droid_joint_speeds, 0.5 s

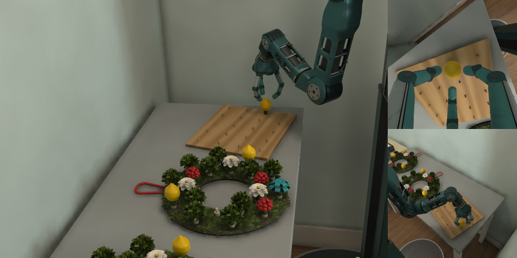R joints 51 4 117 -12 -82 -164, 292 -301 942, 0 0 -100, -34 94 0, 49, tips 0 -33 152, 28 16 152, -28 16 153. Torso joints 775. Base. Camera 331 1445 1695, 12 -88 -45, -99 -10 -7

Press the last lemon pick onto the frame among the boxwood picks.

[0.00, -0.05, -0.17, -0.01, 0.22, 0.05, 0.67, 0.000, 0.000, 0.000, 0.000, 0.000, 0.000, 0.000, 0.000, 0.000, 0.000, 0.000, 0.000, 0.000]
